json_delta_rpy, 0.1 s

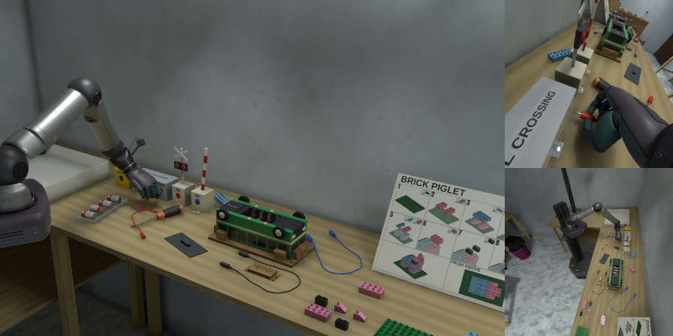R 537 365 27, 27 17 -95, 47 -88 -3, 1, tips 17 34 107, 18 56 109, 6 45 62, -11 44 55, -22 42 50. Base. Camera 80 -1593 943, 37 85 -37, 92 -40 0

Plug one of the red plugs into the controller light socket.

{"arm": {"position": {"x": 2.1, "y": 1.3, "z": 0.1}, "grip": 0.00}}
